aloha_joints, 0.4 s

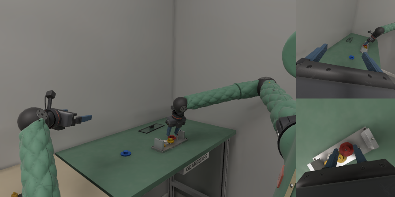R joints -16 101 11 123 73 -73 -102, 635 -575 65, 30 -23 -92, -61 -79 0, 46. L joints 57 13 -25 90 94 -69 138, 881 -59 283, 10 -98 -16, -99 -8 -12, 110. Torso joints 564. Base. Camera 272 560 502, 41 -89 -18, -91 -42 -1
[0.992, 0.227, -0.441, 1.571, 1.634, -1.202, 2.412, 1.00, -0.286, 1.764, 0.195, 2.140, 1.279, -1.282, -1.779, 0.42, 0.564, 0.000, 0.000, 0.000]

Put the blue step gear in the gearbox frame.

[0.991, 0.227, -0.440, 1.569, 1.635, -1.203, 2.410, 1.00, -0.377, 1.895, 0.299, 2.120, 1.382, -1.220, -1.795, 0.42, 0.564, 0.000, 0.000, 0.000]
